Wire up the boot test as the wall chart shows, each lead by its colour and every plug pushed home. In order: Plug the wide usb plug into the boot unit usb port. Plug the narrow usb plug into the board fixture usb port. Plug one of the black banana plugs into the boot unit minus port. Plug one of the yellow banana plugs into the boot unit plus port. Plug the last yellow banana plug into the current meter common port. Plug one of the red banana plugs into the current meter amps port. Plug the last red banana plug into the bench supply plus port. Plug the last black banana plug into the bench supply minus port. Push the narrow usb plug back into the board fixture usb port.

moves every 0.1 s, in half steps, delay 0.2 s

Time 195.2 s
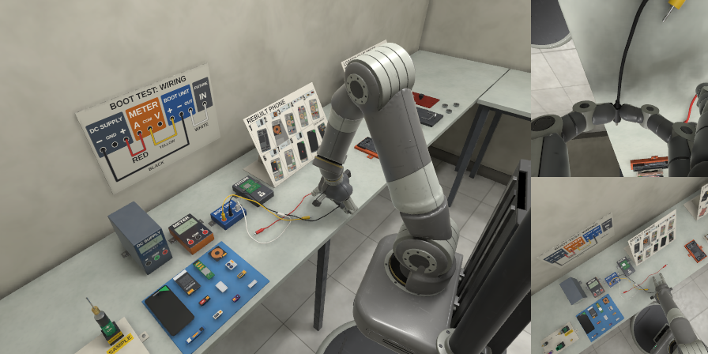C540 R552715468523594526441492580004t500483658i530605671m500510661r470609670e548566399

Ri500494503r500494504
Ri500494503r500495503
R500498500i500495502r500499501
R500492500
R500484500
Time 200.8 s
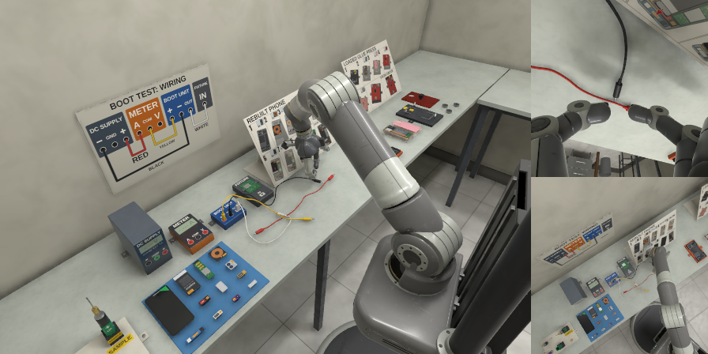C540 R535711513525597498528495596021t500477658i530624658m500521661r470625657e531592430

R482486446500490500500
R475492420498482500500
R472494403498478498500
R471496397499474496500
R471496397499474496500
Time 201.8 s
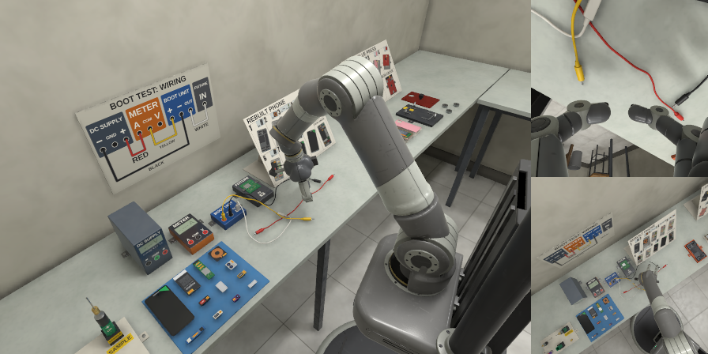C540 R523705470529596507496494600021t500477658i530624658m500521661r470625657e534572398

R495530475499502496500
R499528494498502498500
R498516500
R500506500
hold
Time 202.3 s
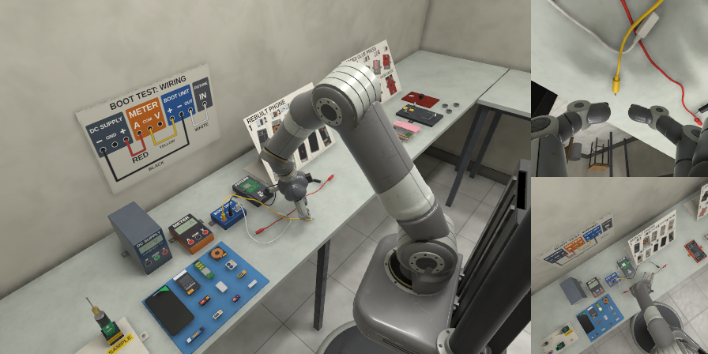C540 R520711460534594509495492600021t500477658i530624658m500521661r470625657e530574395

hold
hold
R498520500500502500500
R498540500500504500500
R498546500
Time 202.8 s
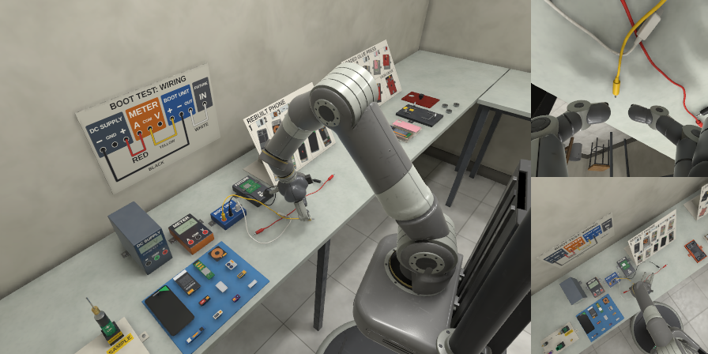C540 R520712460533594509496492600021t500477658i530624658m500521661r470625657e529575396

R498540500500502500500
R500530498
R500522500
R500516500
R500512500
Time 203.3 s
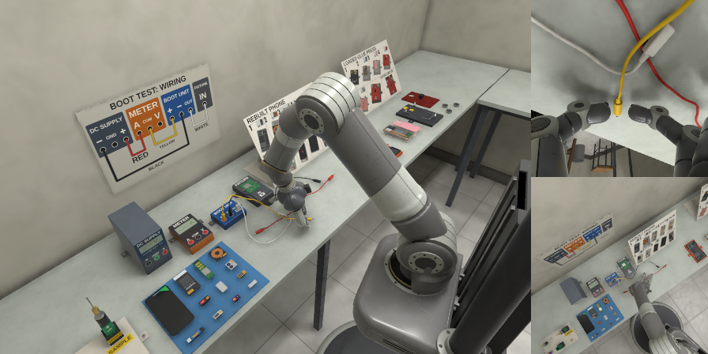C540 R519723459534594508498493600021t500477658i530624658m500521661r470625657e522580399

R500508500
Rt500503501m500495499
Rm500494499
hold
Rt500503501m500495500
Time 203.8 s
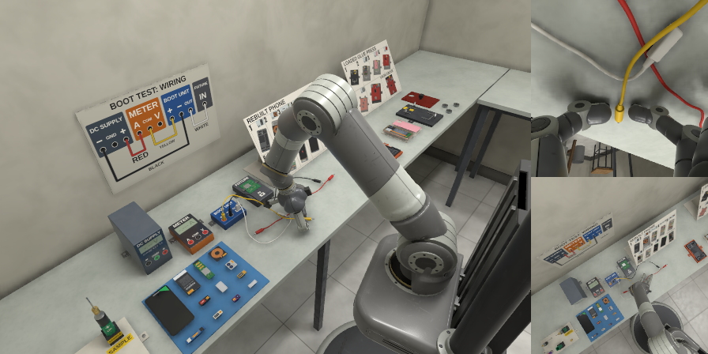C540 R520724459534594507498493600018t500478656i530624658m500519660r470625657e522581400

Rm500495500
hold
Rt500503501m500495500
Rt500501500m500496498
Rt500507497i500498502m500486492r500497503
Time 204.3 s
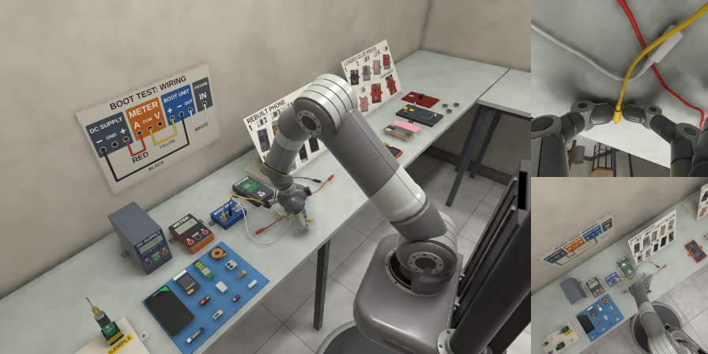C540 R519724459534594507498493600008t500481656i530624658m500513660r470625657e522581400

Rt500513493i500494505m500477484r500493506
Rt500515492i500491508m500475482r500491508
R500498502t500516492i500491507m500474483r500492507
R500492500i500492507r500492506
R502488498t500517491i500491507m500474482r500492506
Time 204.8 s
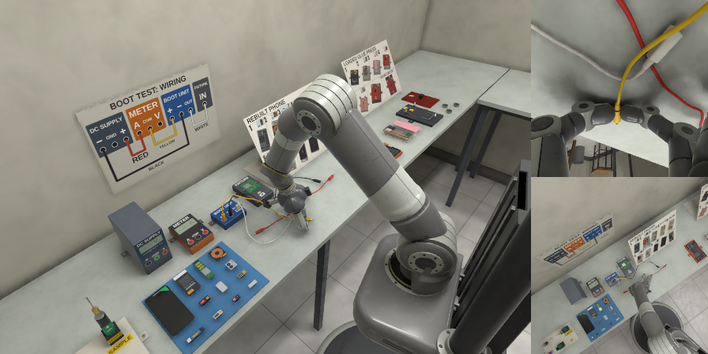C540 R519724459534594508498492600004t500482656i530620661m500510659r470618663e522581400

R502484498i500493505
R500476500t500515491m500476483r500494504
R500468502t500512493i500495503m500480487
R500466500t500509495i500495503m500485491r500496503
R500470500t500507496m500488492r500497501
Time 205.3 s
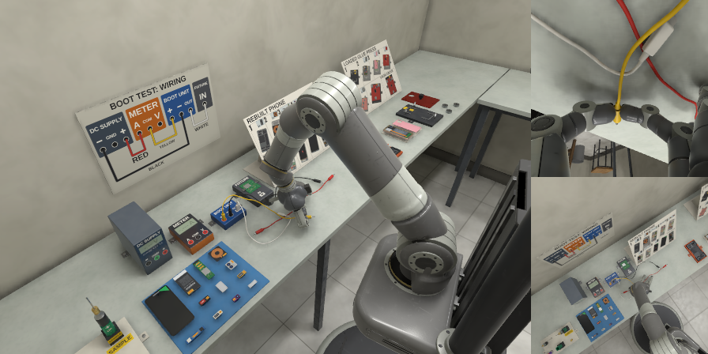C540 R519719459534594508498492600004t500483657i530609670m500510660r470608670e525577398

R500482500i500496502r500499500
R500494500r500502499
hold
Ri500497501
hold
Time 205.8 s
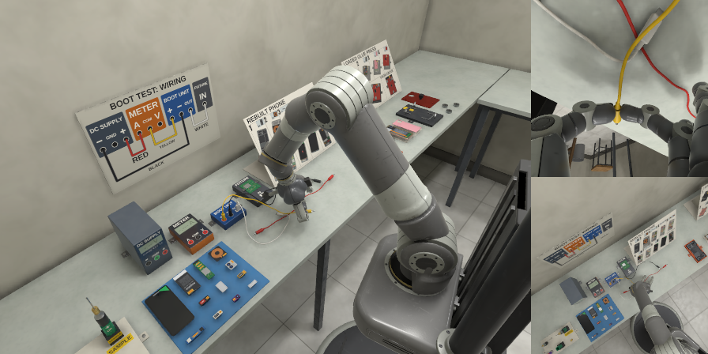C540 R519714459534594508498492600004t500483657i530602673m500510660r470602674e528575396

R500492500i500497501m500488493
R500480500i500496502
R494462499499502506500
R487448495495506513500i500496502
R477442493494510521500
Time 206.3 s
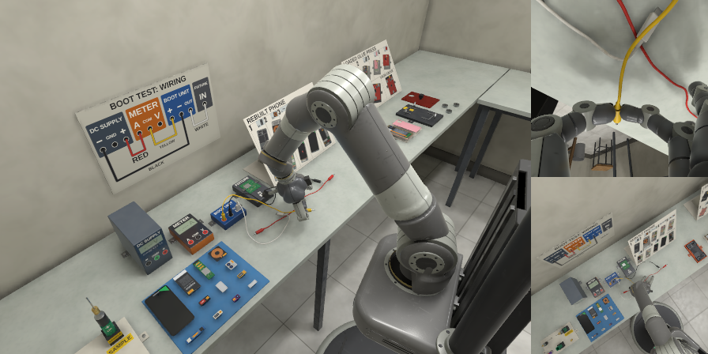C540 R519711459533594508498492600004t500483657i530598675m500510660r470606672e531573395

R467444492490512529500t500508495m500486492
R461452488490514531500t500510494i500499500m500484490
R461460488490516533500t500512493m500481488
R461466488490516533500t500513492m500479486
R463468489492518533500t500515491m500476484
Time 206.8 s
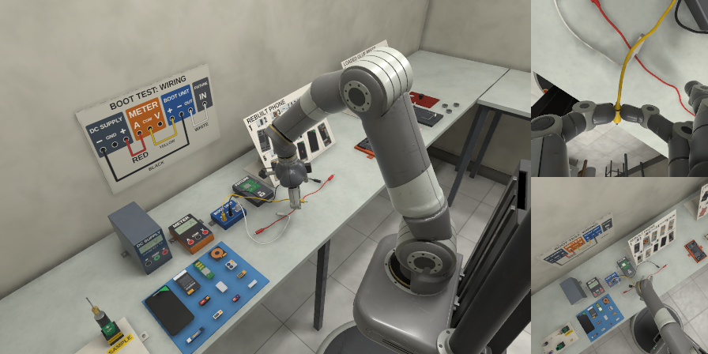C540 R510696456510599499510500600004t500483657i530594677m500510660r470606672e547565393

R463468489492518533500t500517490m500474482
R465468489492518531500
R465468489494520531500t500518489m500473481
R466468487494522531500
R466466487496522530500
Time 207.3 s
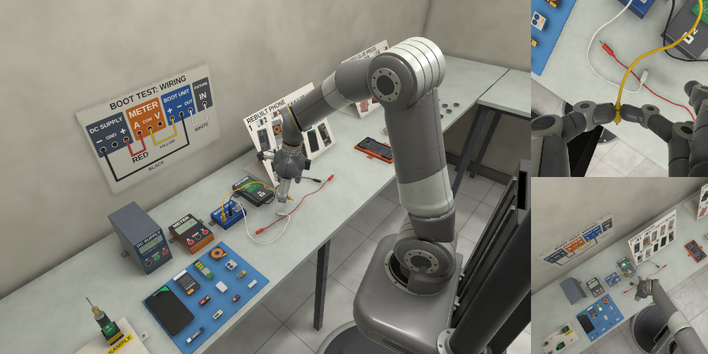C540 R499687453479598492525513596004t500484657i530594676m500511660r470606672e558561390

R466464487499524528500
R464464487499526528500
R462464486501526529500
R460464486503526525500
R456464483506528524500
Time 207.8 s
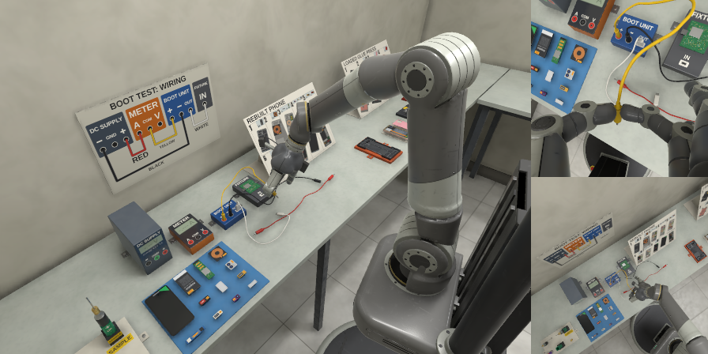C540 R489677450452588499541524588004t500484657i530594676m500511660r470606672e569559384

R452466483508528522500
R449470482508530520500
R447472481511530518500
R445474481515528515500
R456482483512522511500
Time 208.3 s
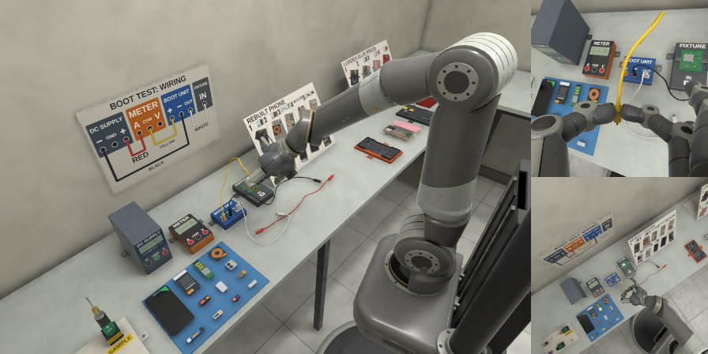C540 R475667446438576519558529576003t500484657i530594676m500511660r470606672e577557377

R470488488509516506500
R475490493509512506500t500516490i500499500m500474483
R475490493509510506500t500513492i500497501m500479487r500500499
R473492491507510503500t500509494i500495502m500484491r500499501
R461492488511514504500t500508495i500498501m500486492r500501500
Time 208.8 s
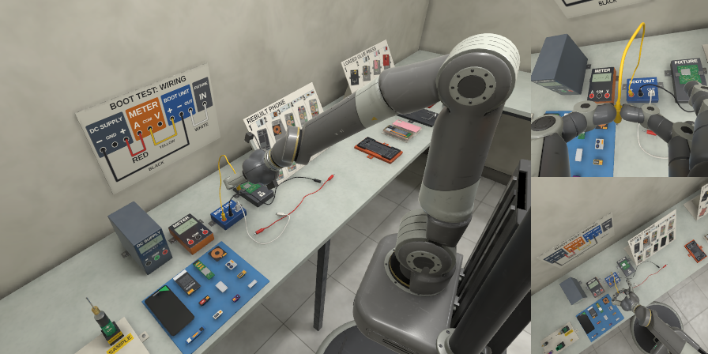C540 R465663443437568537569527568003t500484657i530594676m500511661r470606672e576557376

R444492485518522503500i500500501
R427500478524526503500t500509495i500502499m500485492r500503498e427510518
R419510478526526503500t500511493i500502499m500482489
R418522482528526503500t500513492i500502499m500480487r500503498
R424540483529522499500t500514491m500477485
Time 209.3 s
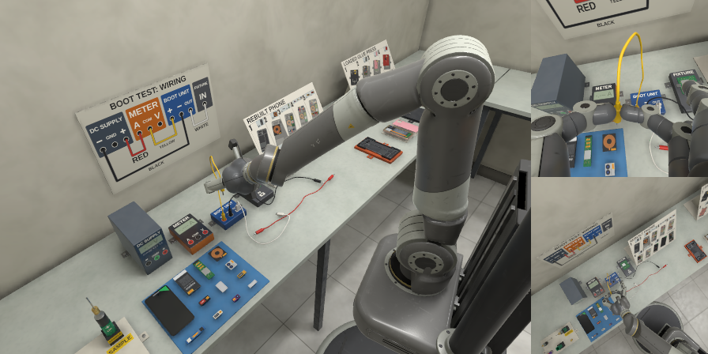C540 R451662440443559558579519558004t500484657i530592677m500511661r470605672e560560380

R434554485527520499500t500516489m500474482
R445570491527516499500t500518489m500472481
R454582497525514499500
R464592499521512498500e381582483
R474596499517508497500t500517488e396584480
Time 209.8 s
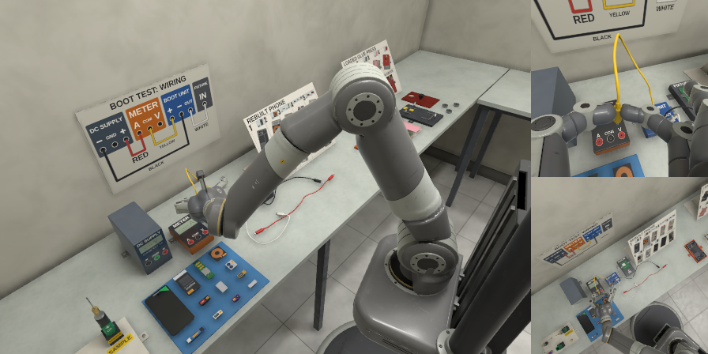C540 R433677437458542580590505544003t500484657i530594677m500511661r470606672e524575384

R484586499512504500500e423572489
R494570501506502501500
R500552502t500516489m500474482r500502499
R500536500t500513491i500497501m500478486r500500499
R502522500t500510493i500495502m500483490r500499501
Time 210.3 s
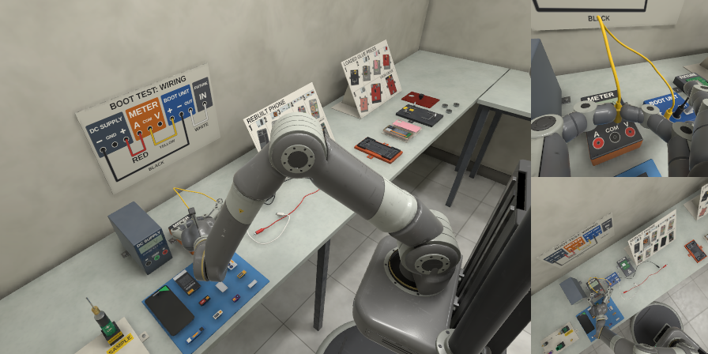C540 R428699437464533587592500539003t500484658i530594677m500511661r470606672e505593381

R502512500t500508494i500497501m500486492
Ri500499500r500496502
R500502500i500502499r500499501
hold
Rt500509495i500503499r500499500
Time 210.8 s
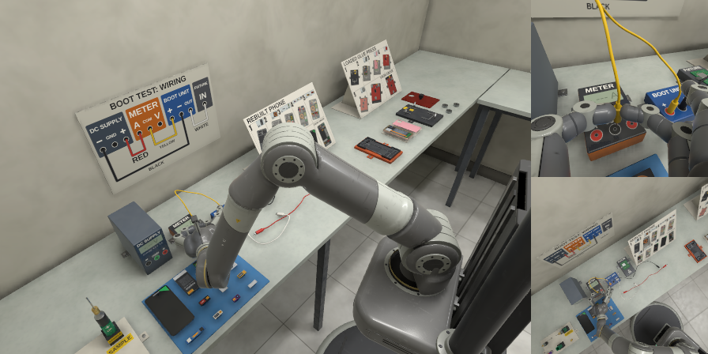C540 R428704437463533587592500539004t500483657i530591678m500510661r470603673e503595381

Rr500503498
R498504500
R498510500502500502500
R498514500504500503500
R498512498
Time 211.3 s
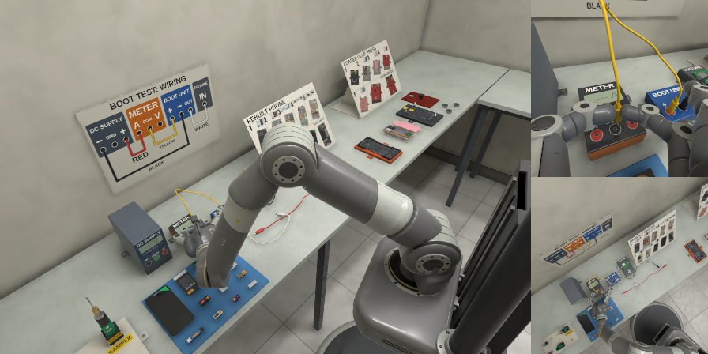C540 R428704437463533587592500539004t500483657i530594677m500510661r470604673e502596381

R500510498502500502500
R500510500
R500510500500500500500
R500508500
hold
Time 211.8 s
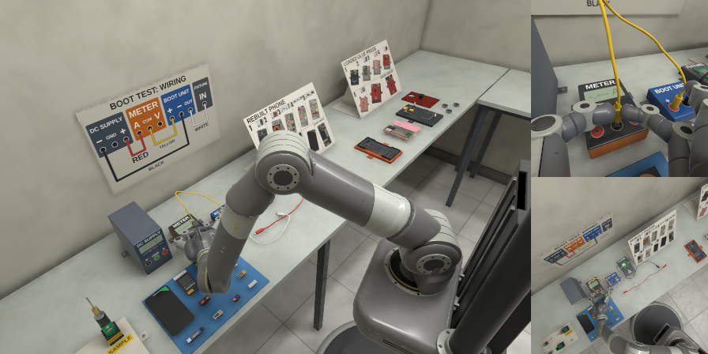C540 R427708437463531587592501539004t500483657i530594677m500510661r470605672e500599380

R500504500t500510494m500485492
Rt500512493m500483490
Rt500513492m500480488
Rt500516490i500501500m500476484
R502506500t500517489m500474482
R502510500t500518488m500473480
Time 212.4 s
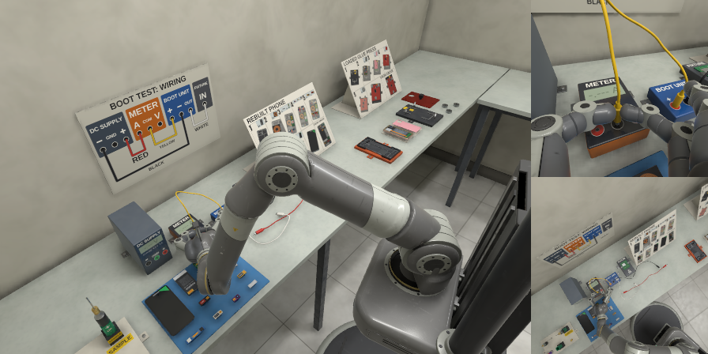C540 R427708437463531587592501539004t500483657i530594677m500510661r470605672e500600380

R502512500
R500512500
R500512500
R498514498
R500516498
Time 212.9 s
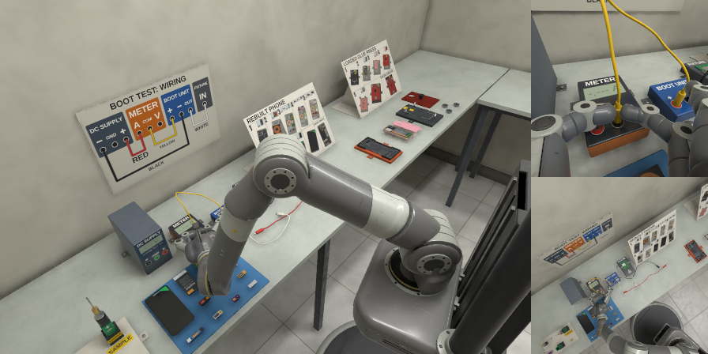C540 R427710437463531588592501539003t500484657i530595677m500511661r470605672e499601380

R502518498
R502522498
R502520500
R502516498t500516490m500472479
hold
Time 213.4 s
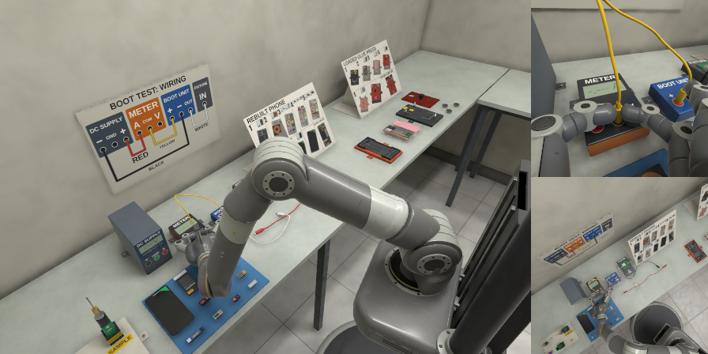C540 R427711437463530588592501539003t500484657i530595677m500511661r470605672e498602380

R502510498
R502504498
R502502498
hold
hold
R500504498
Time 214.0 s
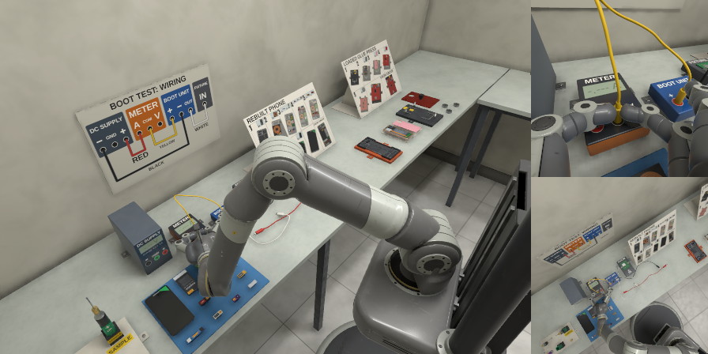C540 R427711437463531587592501539003t500484657i530595677m500511661r470605672e498602379

R500506498t500513492m500478485r500502499
Rt500504498m500492496r500501500
Rt500499500m500501500
Rt500498500m500502500
Rt500496500m500503500
R500502502t500495500m500504500
Rt500492500i500515492m500510499r500509494
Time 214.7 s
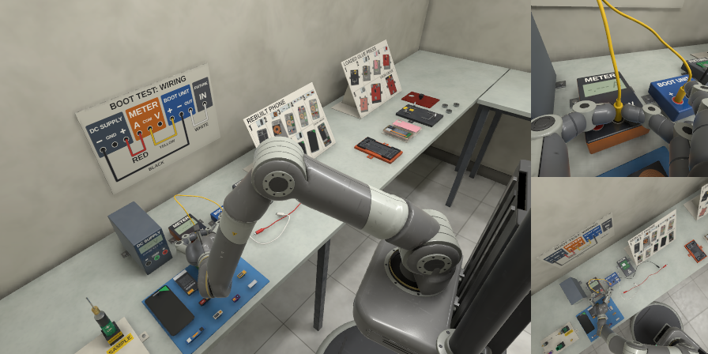C540 R427712437463531587592501539007t500482657i530595677m500513661r470605672e498602379

Rt500496500i500522487m500508499r500514489
Ri500522486m500505499r500512492
Ri500515490r500508494
R500498498i500510492r500509493
R504494489t500501501i500507494r500507494
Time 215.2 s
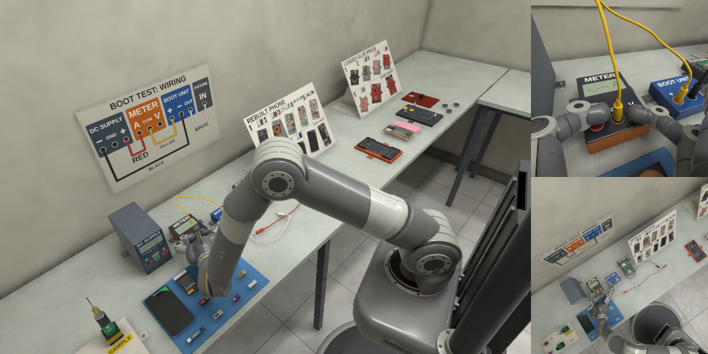C540 R427712437463531587592501539021t500476657i530617663m500521660r470617663e498602379

R510488478
R514476468
R515466462r500504497
R515462464i500501499e523468488
R514464470r500503497
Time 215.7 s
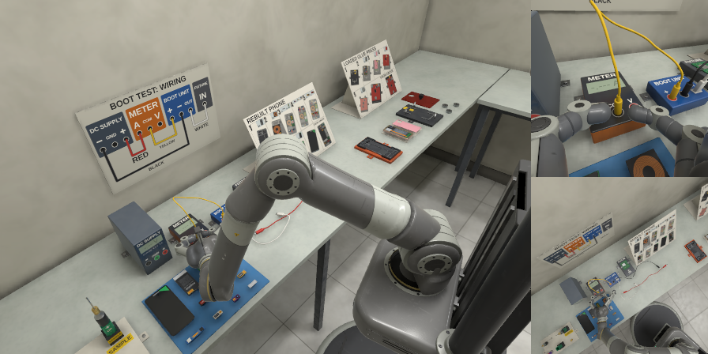C540 R430707430462531587592501539020t500477658i530624657m500521660r470622659e501597376

R509478485r500501499
R501492494
hold
hold
R503496496t500499500
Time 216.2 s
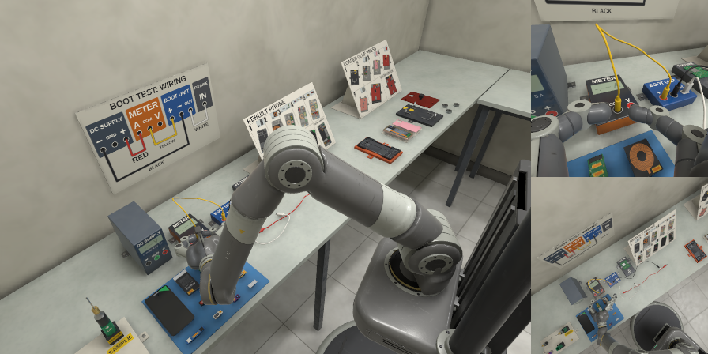C540 R432701426463531587592501539020t500477658i530625657m500521660r470625657e504593374

R506488491500502500500
R509478485496506499500
R513472484490510500500
R519470487482520499500
R524472494474530497500
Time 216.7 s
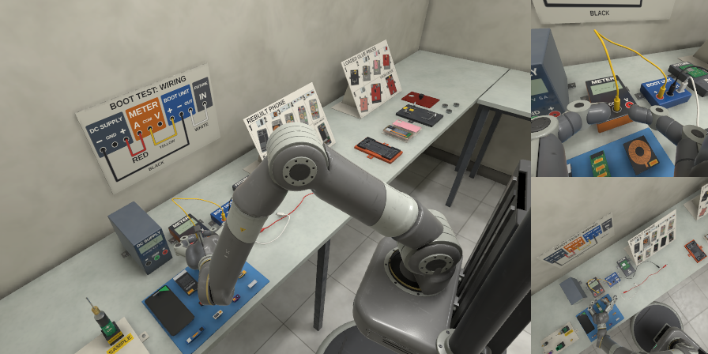C540 R434697423466534588594502535021t500477658i530625657m500521660r470625657e508589374

R525472499466536497500
R526474503462538499500
R527476505459538500500
R529480510457538500500
R530482512455538501500
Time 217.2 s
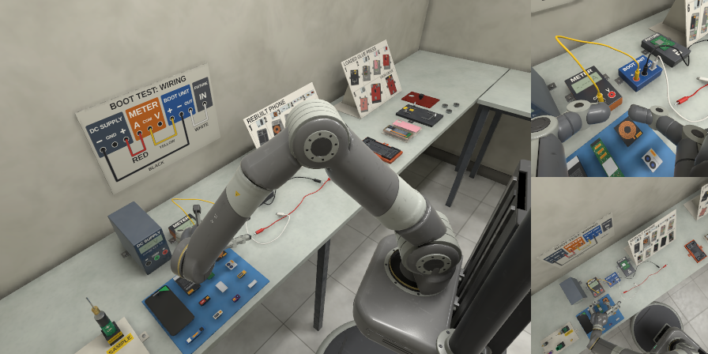C540 R442690423494561579600507502021t500476658i530625657m500521660r470625657e517580379

R531484516455538503500
R533486519456538504500
R531490520458536504500e532488555
R525492517466526506500e531494563
R521498516475518503500e527502568
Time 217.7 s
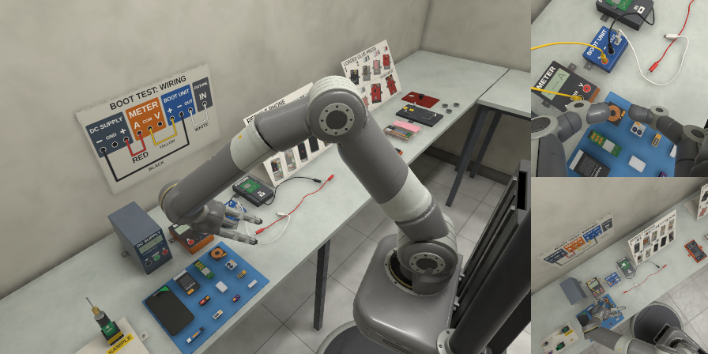C540 R451687426514588546594504465021t500476658i530625657m500521660r470625657e526575392

R516498511479516504500e526508574
R514498511481516504500e528512577
R518498514481514504500e532516577
R522500514481516504500e537520583
R523500517478518506500e543524584
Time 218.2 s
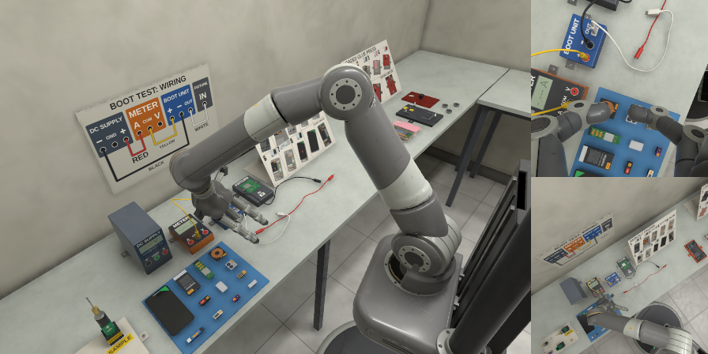C540 R456686428515596525587500451021t500476658i530625657m500521660r470625657e535577411

R523500519476518508500e549528583
R527502519476518510500e555532582
R532506523473520511500e566534582
R535508527471522513500e576538580
R542514535471522515500e587540574
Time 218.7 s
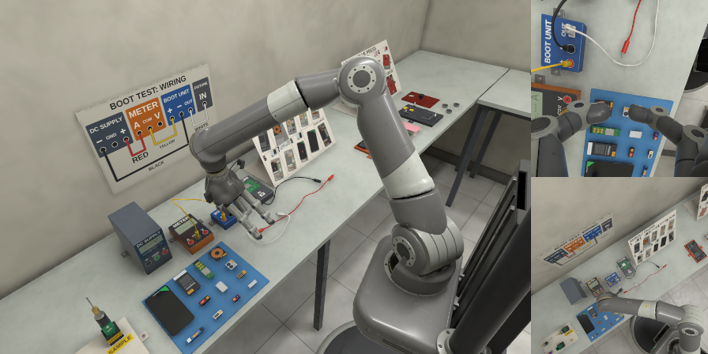C540 R463687433509600501577494436021t500476658i530625657m500521660r470625657e550584434

R551524541470520519500e602538563
R554532545471518523500e610540554
R556550548477514524500e608550552
R552570549483508523500e598564550
R536572535491504517500e571570544
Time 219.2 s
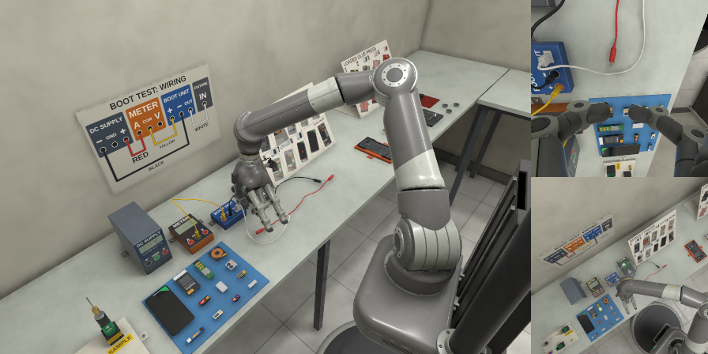C540 R476695444488596476566490426021t500476658i530625657m500521660r470625657e578596451

R517560518496500509500e539566538
R505544505e513544525
R502532500e500522512
R500522500
R500514500
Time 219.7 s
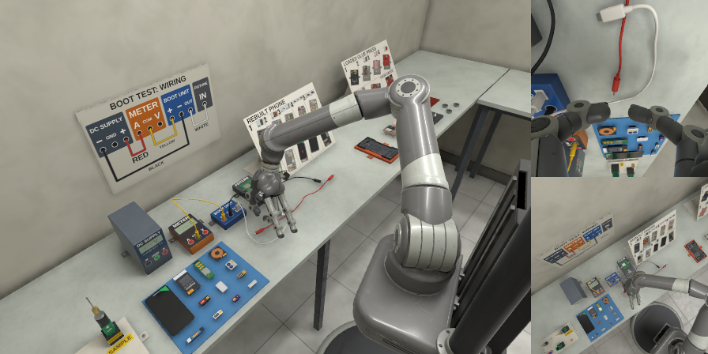C540 R481710449479594472566492425021t500476658i530625657m500521660r470625657e588610460

hold
hold
hold
R498520498500504500500
R496540497500508500500
R498546498500508500500
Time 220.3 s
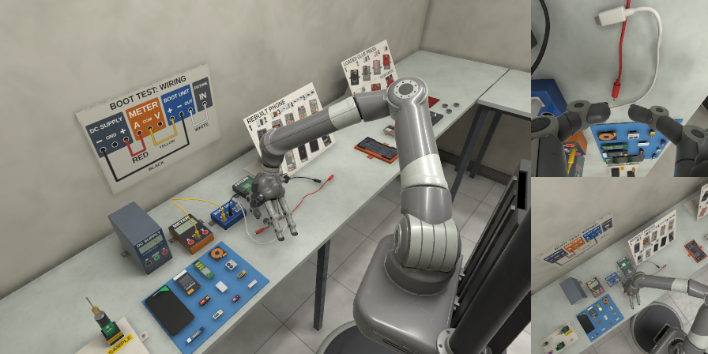C540 R481712449479594472566492425021t500476658i530625657m500521660r470625657e587612460

R500540498
R500530498500502500500
R500522498
R500518500
R500512500
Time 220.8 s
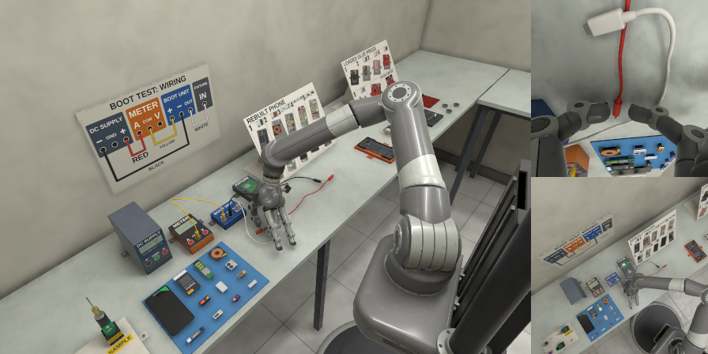C540 R481723448478594473562492422021t500476658i530625657m500521660r470625657e585615462

R500510498
R500508498500500500500
Rt500503501m500495500
hold
Rm500495500
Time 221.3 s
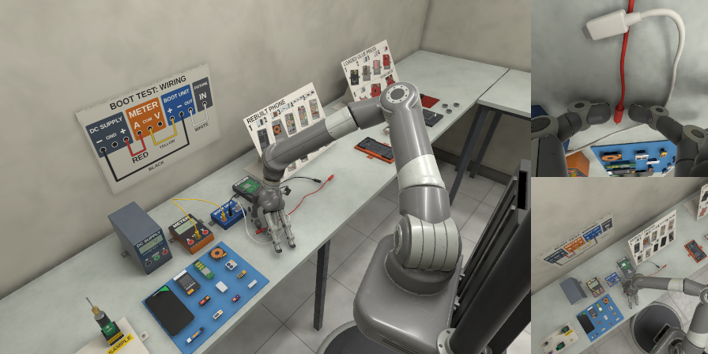C540 R481724449477594474562493422020t500478656i530625657m500521660r470625657e585616462

Rt500503502m500495500
Rm500495500
Rt500502502m500495500
Rt500503501m500495500
Rt500503501m500498500
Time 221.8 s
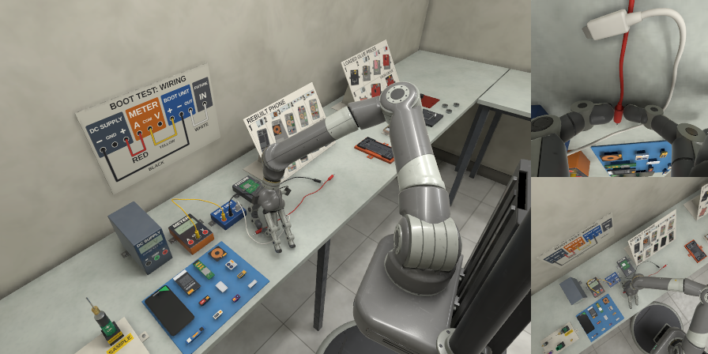C540 R480724449477594474562493422008t500481657i530625657m500513660r470625657e585616462

Rt500501499i500499501m500495497r500499501
Rt500507496i500495505m500485490r500494505
Rt500513492i500493506m500476483r500493506
Rt500516491i500493506m500474482r500493506
R502502498t500517491i500492506r500492506
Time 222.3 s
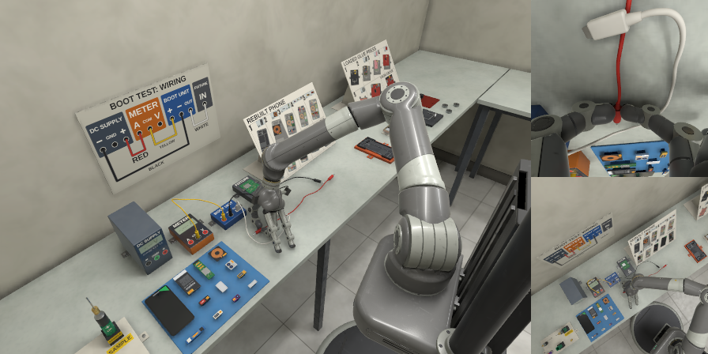C540 R480724449477594474562493422005t500482656i530623659m500511659r470622659e585616462

R502496498i500492506m500473482r500492506
R502490498i500492506r500492506
R500486500i500492506m500473480r500492505e509496498
R498480500t500516490i500492505m500475482r500492505e509496498
R500472500t500513492i500492505m500480486r500492505
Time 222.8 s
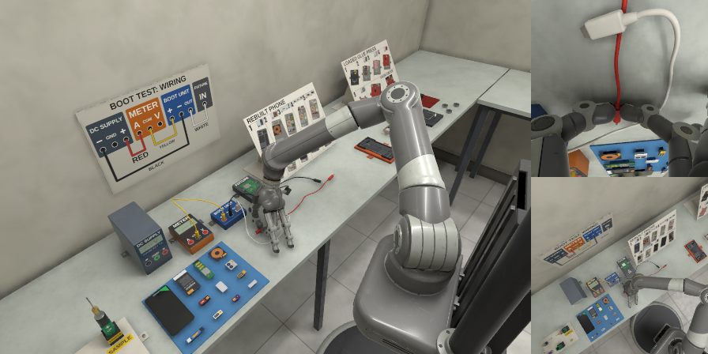C540 R481723448478594473562492422004t500483658i530614666m500510661r470611668e585615462

R502468500t500509494i500492505m500485490r500492505
R500466500t500508496i500492505m500487492r500492504
R500474500i500492505r500496502
R500488500i500494503
Rt500508495i500497501r500499500
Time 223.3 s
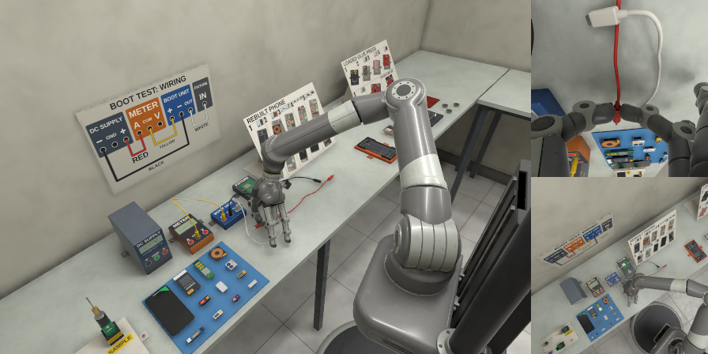C540 R481715448478594473562493422004t500483658i530602673m500510661r470599675e587611460

hold
Ri500499500
Ri500497501r500498501
R500496500
R500488500
